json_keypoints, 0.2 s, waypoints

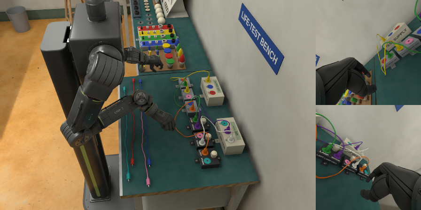R 297 -139 116, 20 -22 -95, 85 -44 28, 12, tips 13 22 104, 13 57 105, 5 36 62, -8 34 55, -18 33 49. L 300 303 116, 26 22 -94, -92 -24 -31, 12, tips 13 -22 104, 13 -57 105, 5 -37 62, -9 -34 55, -18 -33 50. Base. Camera 157 -894 1050, 8 70 -71, 99 -12 0
{"right": {"points": [272.8, -112.2, 230.2, 283.6, -131.7, 111.2, 310.7, -145.7, 120.2], "thumb": [12.7, 22.1, 104.3], "index": [13.0, 56.7, 104.9], "middle": [5.1, 36.3, 62.4], "ring": [-8.3, 33.6, 55.1], "little": [-18.2, 33.2, 49.4]}, "left": {"points": [268.9, 276.8, 228.5, 285.2, 299.3, 110.7, 315.0, 306.9, 120.7], "thumb": [12.8, -21.7, 104.4], "index": [12.8, -56.6, 105.3], "middle": [5.4, -36.8, 62.1], "ring": [-8.6, -33.9, 55.2], "little": [-18.2, -33.2, 50.2]}, "base": [0.0, 0.0, 0.000]}

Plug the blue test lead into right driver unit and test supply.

{"right": {"points": [252.7, -117.2, 211.6, 253.0, -156.2, 96.9, 283.2, -166.9, 105.4], "thumb": [12.8, 20.8, 104.3], "index": [12.9, 56.6, 104.9], "middle": [5.0, 36.4, 61.9], "ring": [-8.3, 33.6, 54.5], "little": [-17.8, 33.2, 48.7]}, "left": {"points": [246.7, 265.8, 209.8, 254.0, 307.3, 96.2, 286.0, 313.1, 105.4], "thumb": [12.9, -20.5, 104.4], "index": [12.8, -57.5, 104.8], "little": [-17.9, -33.3, 50.2]}}
